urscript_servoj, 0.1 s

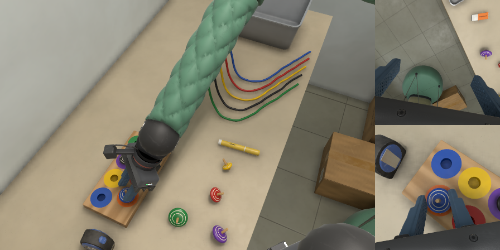R joints -59 140 29 91 89 -30 51, 945 -413 64, 50 0 -87, 0 -100 0, 34. L joints 100 25 -85 94 100 -99 71, 780 -19 303, 0 0 -100, 0 -100 0, 110. Torso joints 594. Camera 941 -3 849, -22 -55 -81, -92 38 -1
servoj([-1.0253, 2.4411, 0.5079, 1.5868, 1.5596, -0.5180, 0.8865]) # right
rq_move(176) # right
servoj([1.7524, 0.4328, -1.4811, 1.6446, 1.7410, -1.7194, 1.2317]) # left
rq_move(0) # left
set_torso([0.594])

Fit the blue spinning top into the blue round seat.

servoj([-1.0303, 2.4427, 0.5059, 1.5860, 1.5518, -0.5123, 0.8936]) # right
servoj([1.7527, 0.4335, -1.4808, 1.6457, 1.7411, -1.7195, 1.2322]) # left
